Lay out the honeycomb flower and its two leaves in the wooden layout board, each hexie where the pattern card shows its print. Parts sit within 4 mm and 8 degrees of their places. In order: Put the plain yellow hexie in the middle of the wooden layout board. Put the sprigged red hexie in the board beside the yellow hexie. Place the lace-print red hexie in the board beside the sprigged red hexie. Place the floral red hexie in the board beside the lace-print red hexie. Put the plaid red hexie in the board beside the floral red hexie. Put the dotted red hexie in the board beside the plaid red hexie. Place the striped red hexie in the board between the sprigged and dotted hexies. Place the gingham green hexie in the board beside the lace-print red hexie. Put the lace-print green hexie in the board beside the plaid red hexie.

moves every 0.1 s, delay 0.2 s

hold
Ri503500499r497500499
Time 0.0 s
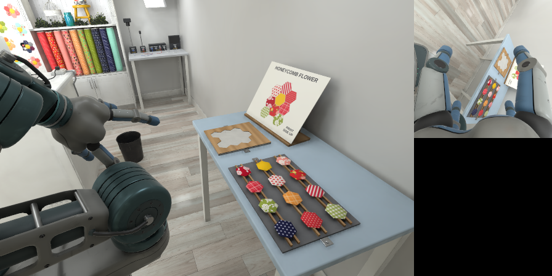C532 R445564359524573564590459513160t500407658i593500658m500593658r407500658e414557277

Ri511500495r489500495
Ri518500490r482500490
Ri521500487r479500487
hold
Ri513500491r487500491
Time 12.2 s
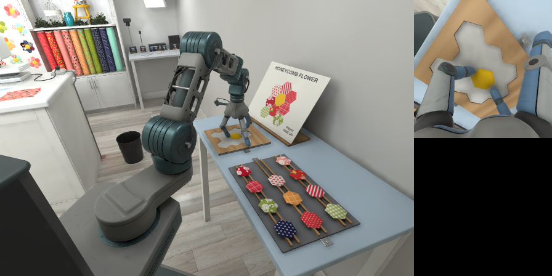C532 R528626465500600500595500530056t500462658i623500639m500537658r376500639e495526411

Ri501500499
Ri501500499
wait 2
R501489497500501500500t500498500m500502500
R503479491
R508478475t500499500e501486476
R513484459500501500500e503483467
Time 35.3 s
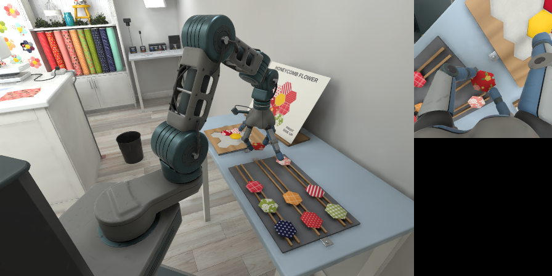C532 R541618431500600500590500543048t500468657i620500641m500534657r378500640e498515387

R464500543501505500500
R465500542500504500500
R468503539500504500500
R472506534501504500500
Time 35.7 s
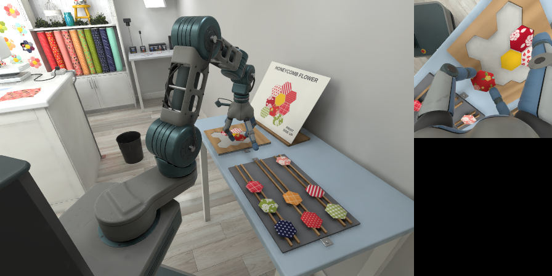C532 R526618449500600500593500536048t500468657i620500641m500534657r378500640e491516398

R479512525501503500500
R487516516500503500500
R494516508
R498512503
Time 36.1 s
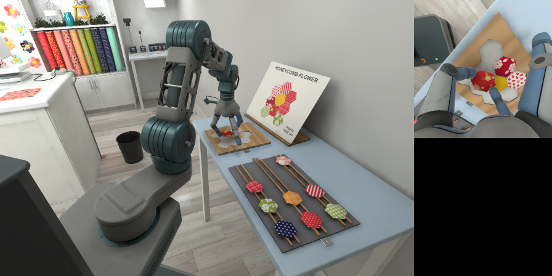C532 R516622460500600500595500531048t500468657i620500641m500534657r378500640e487519406

R500506500
hold
hold
R499500500
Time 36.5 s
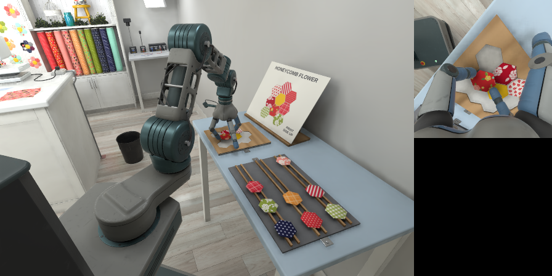C532 R516626461500600500595500530048t500468657i620500641m500534657r378500640e488520408

R499500500
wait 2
Rt500501500i501500500
Rm500499500
Rt500499500i499500500m500501500
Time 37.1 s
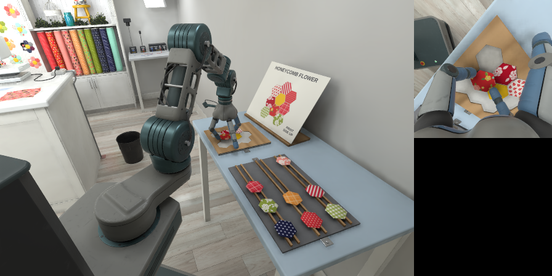C532 R516626461500600500595500530048t500468657i620500641m500534657r378500640e487520408

Rt500497500i499500500m500504500
R501500500i500500499
Rt500497500i501500500m500502500
Rt500498500i502500499r499500499
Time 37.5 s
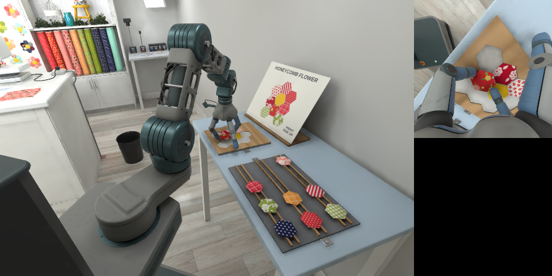C532 R516626461500600500595500530053t500465657i620500641m500537658r378500640e487520408

hold
hold
R500489497t500498500i501500499m500502500
R502479491500499500500
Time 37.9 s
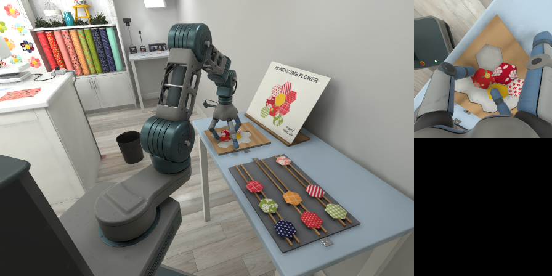C532 R516626461500600500595500530055t500463657i622500640m500537657r377500639e488520408

R505479474500498500500t500498500i502500499r499500499
R508485457500498500500
R511491447500498500500i501500499
R512496445500497500500e503489459
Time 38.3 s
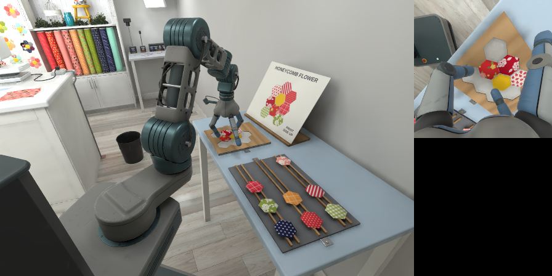C532 R518618451500600500595500532059t500461657i624500639m500539658r377500639e486515398

R511500446499497501500
R511501446499497501500
R510500446499497500500
R511500446499497500500
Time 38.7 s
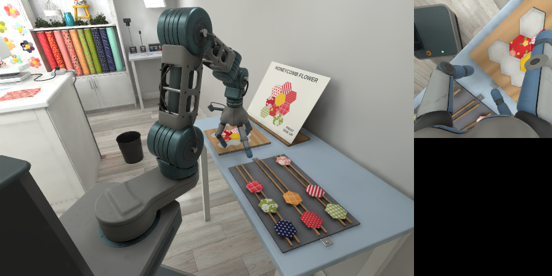C532 R523617430500600501593500536059t500461657i624500638m500539658r376500638e487511384

R511500445499497500500
R511500446500497500500
R511500446500497500500
R511500447499497501500
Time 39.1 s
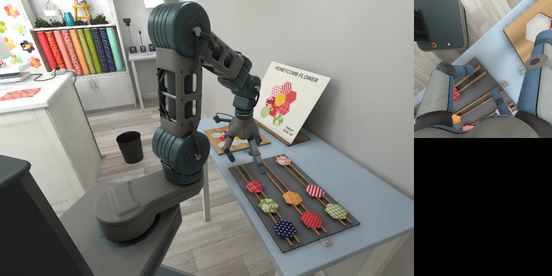C532 R528617404500600501591499541059t500461657i624500638m500539658r376500638e485509365

R510502453499498501500
R508504462499499500500
R505506475
R503507486
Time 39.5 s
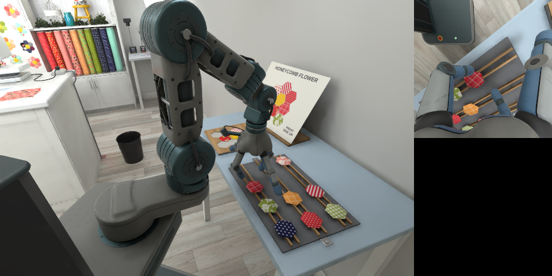C532 R533618384500600501590500544059t500461657i624500638m500539658r376500638e484509355

R501505494
hold
hold
R500500501
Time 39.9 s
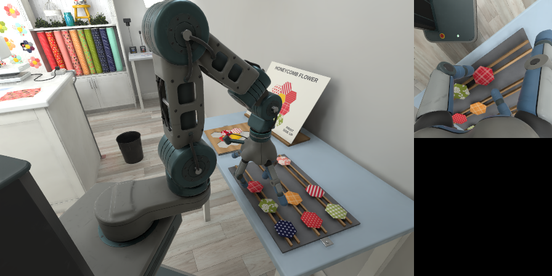C532 R534620380500600500590500544059t500461657i624500638m500539658r376500638e485509354

hold
hold
hold
R500508501500499500500
R500516501
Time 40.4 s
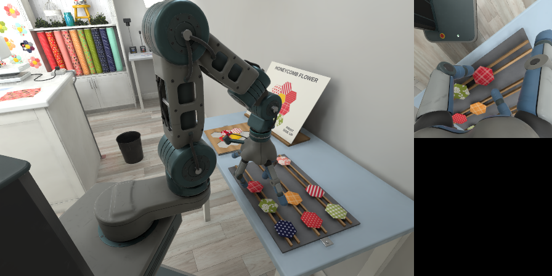C532 R534620380500600500590500544059t500461657i624500638m500539658r376500638e485509354

R500516501
R500511500
R500506500
hold
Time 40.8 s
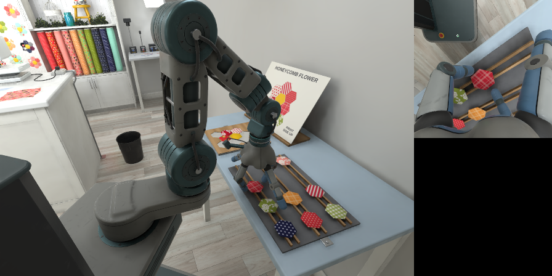C532 R534626381500600500589500545059t500461657i624500638m500539658r376500638e490509357

hold
Rt500505500m500495500
hold
Rt500505500m500495500
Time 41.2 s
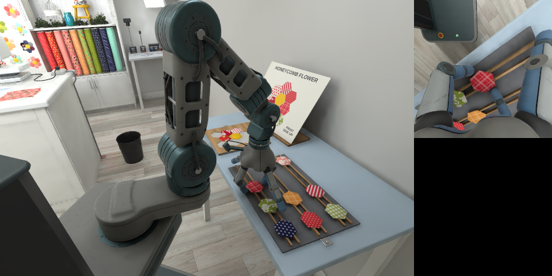C532 R534627381500600500589500545058t500462657i624500638m500539658r376500638e490509357

Rt500505500m500495500
R500500499t500501500m500498500
Ri499500501r501500501
R500499500
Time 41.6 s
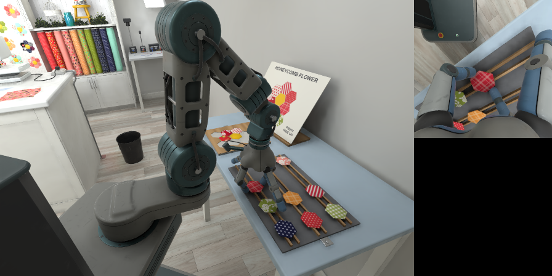C532 R534627381500600500589500545048t500467658i624500638m500534658r376500638e490509357

R500496500i498500502
R500491500t500502499m500498499r501500501
R500487500
R500487500
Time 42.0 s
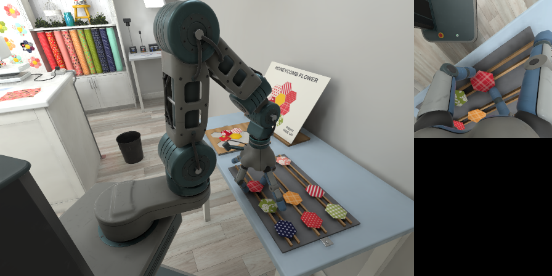C532 R534625381500600500589500545049t500466657i622500640m500534658r377500639e488509356

R500491500t500501500
R500497500
hold
hold
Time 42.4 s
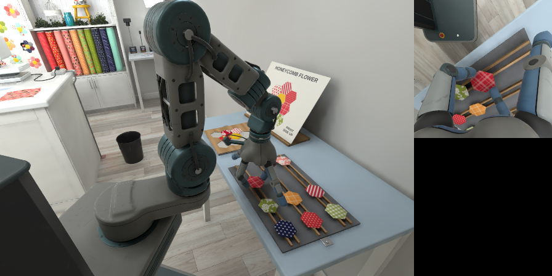C532 R534621381500600500589500545048t500467657i622500640m500534657r378500640e486509355

R499496510500501500500
R498493521
R496492535500501500500
R495494545500502500500
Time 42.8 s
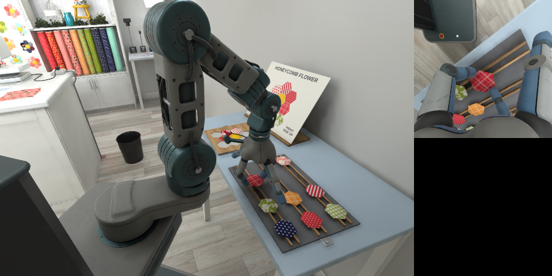C532 R534620383500600500590500544048t500467657i622500640m500534657r378500640e485509356

R495496551500503500500
R495499552500503500500
R495500552501503500500
R495500552501503500500
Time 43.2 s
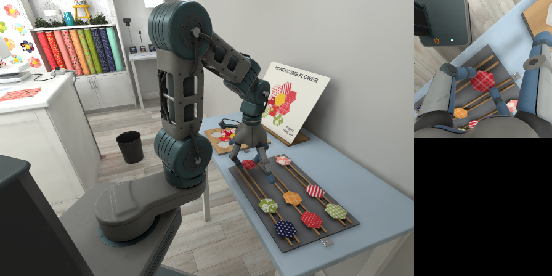C532 R531618405500600499591500541048t500467657i622500640m500534657r378500640e487509368

R495499552501503500500
R495500552501503500500
R495500552501503500500
R495501551500503500500
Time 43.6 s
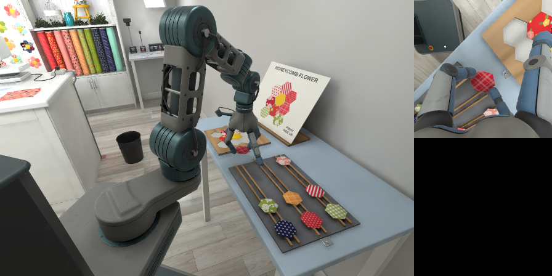C532 R529618425500600500593500537048t500467657i622500640m500534657r378500640e489511379

R495503547500503499500
R496507540501502499500
R497512528501502500500
R499516517501502500500
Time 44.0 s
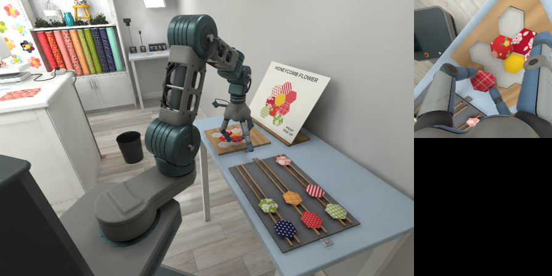C532 R526619448500600499595500532048t500467657i622500640m500534657r378500640e491516397

R500515508
R500511502
hold
hold
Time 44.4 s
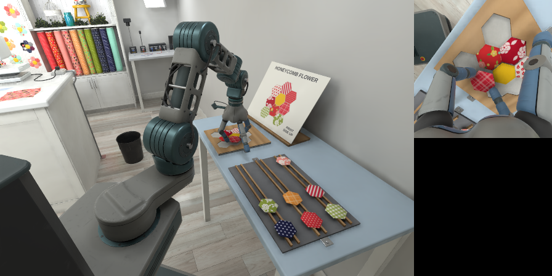C532 R525625452500600500595500530048t500467657i622500640m500534657r378500640e492519402

R500500500
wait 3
Rm500499500
Rt500501500m500501500
Rt500498500m500502500
Rt500496500m500503500
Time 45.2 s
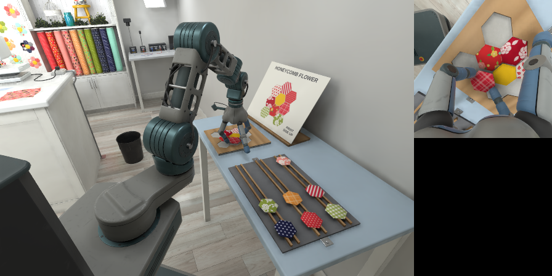C532 R525626452500600500595500531048t500467657i622500640m500534658r378500640e492519403

hold
Ri501500499r499500499
Rt500499500
Ri502500498
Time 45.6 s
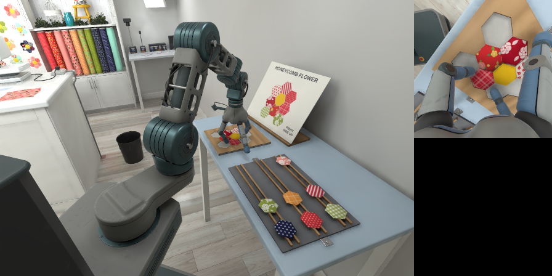C532 R525626452500600500595500530055t500463657i623500639m500537658r377500639e492519403

Rr499500499
Rr499500499
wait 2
R500490497t500498500m500502500
R502480492e499493485
R509479477
R515484461
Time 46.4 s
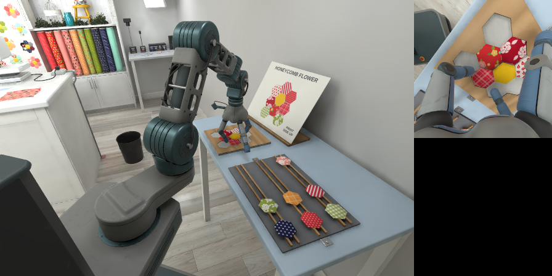C532 R525623452500600500595500531057t500462657i624500638m500538658r376500639e492519402

R518491452
R519497450
R519500450
R518500450499499500500
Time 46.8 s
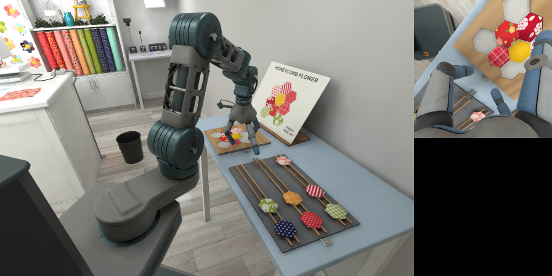C532 R533617433500600501595500531059t500461657i624500638m500539658r376500639e493513386

R518500450
R519500450
R519500450
R518500449
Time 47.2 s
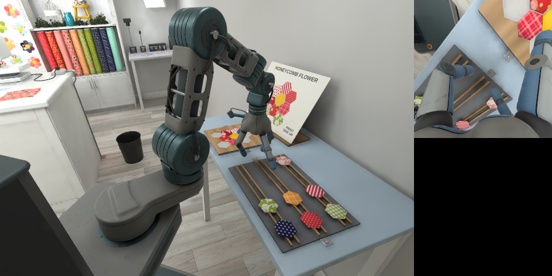C532 R542617411500600500595500532059t500461657i624500638m500539658r376500639e495511374

R518500449
R519500450500499500500
R518500450
R518500450
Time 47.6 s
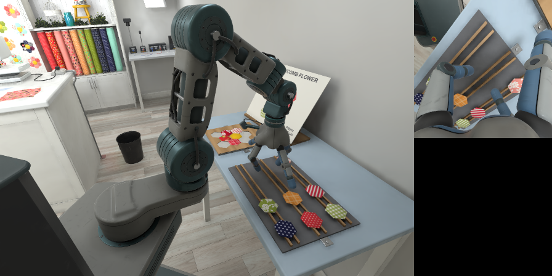C532 R549617392500600501595500532059t500461657i624500638m500539658r376500639e496511366

R519500450499500500500
R519500450
R518500450
R518500451
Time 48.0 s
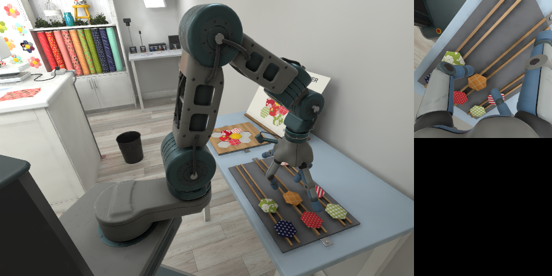C532 R559617368500600500594500533059t500461657i624500638m500539658r376500639e501511353

R516502457
R513504465500499500500
R508506477
R504507488
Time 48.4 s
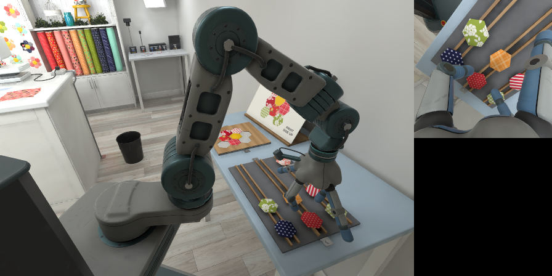C532 R566618350500600501594500534059t500461657i624500638m500539658r376500639e507512345

R502505497
R501502500
R500500500
hold
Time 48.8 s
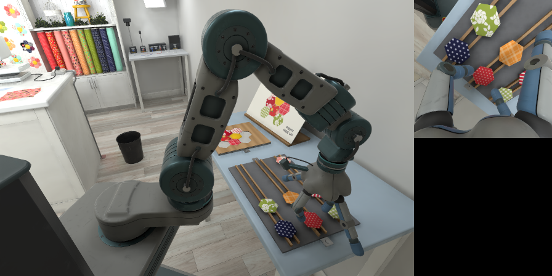C532 R567620347500600500594500534059t500461657i624500638m500539658r376500639e509513344

R500500500
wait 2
R500508501
R500515501
R499516501
R499511500
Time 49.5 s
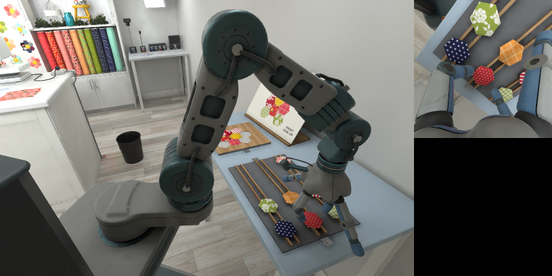C532 R567622347500600500594500534059t500461657i624500638m500539658r376500639e511514344

R500506500
hold
hold
Rt500505500m500494500
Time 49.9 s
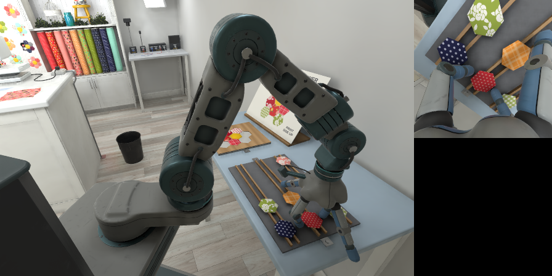C532 R567627347500600500594500534059t500461657i624500638m500539658r376500639e513514344

hold
Rt500505500
Rm500498500
Ri499500500m500498499
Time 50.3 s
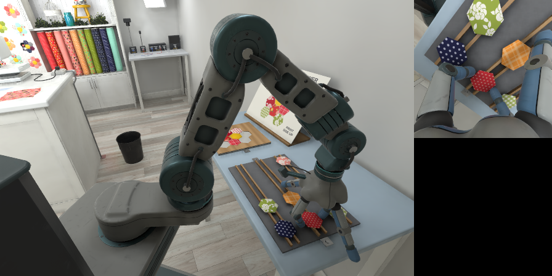C532 R567627347500600500594500534049t500466658i624500638m500534658r376500639e512514344

Ri499500501m500497499r501500501
R500499500i498500502
R500496500t500501500i498500502
R500491500m500498500r501500501
R499487500m500499500
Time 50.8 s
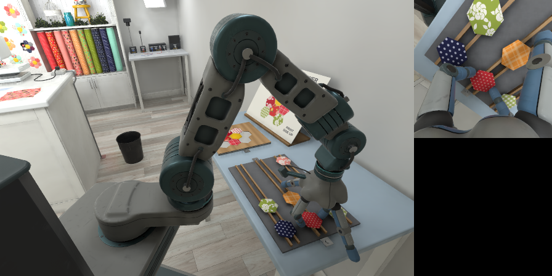C532 R567626347500600500594500534048t500466658i623500639m500533657r377500639e512514344

R499487500t500502499
R500491500
Ri499500500
Rt500501500
